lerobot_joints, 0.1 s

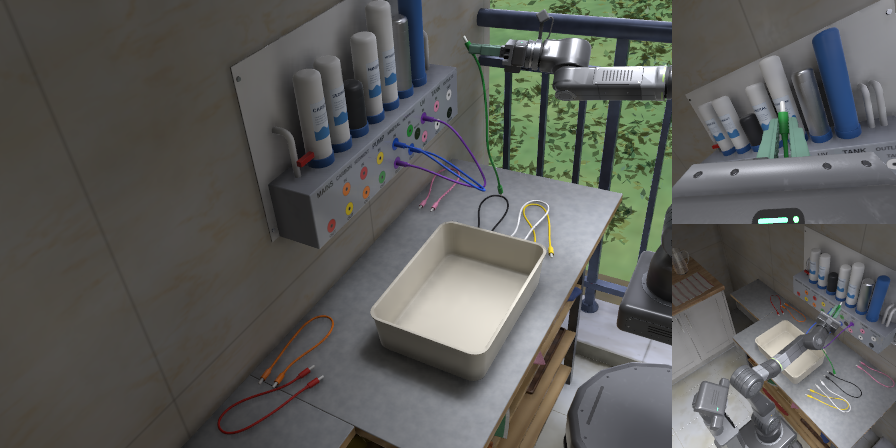R joints -6 0 95 -36 -13 51, 590 32 1392, 97 23 10, 25 -93 -26, 12. Torso joints 403. Base. Camera -15 1428 1992, 51 -64 -58, -83 -54 -13
{"j1.pos": -5.9, "j2.pos": 0.4, "j3.pos": 94.7, "j4.pos": -35.8, "j5.pos": -13.2, "j6.pos": 51.1, "grip.pos": 11, "t1.pos": 403.3, "forward.pos": 0.0, "left.pos": 0.0, "turn_left.pos": 0.0}

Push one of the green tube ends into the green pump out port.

{"j1.pos": -5.9, "j2.pos": 0.4, "j3.pos": 94.7, "j4.pos": -35.8, "j5.pos": -13.2, "j6.pos": 51.1, "grip.pos": 0, "t1.pos": 403.3, "forward.pos": -0.1, "left.pos": 0.0, "turn_left.pos": 0.0}
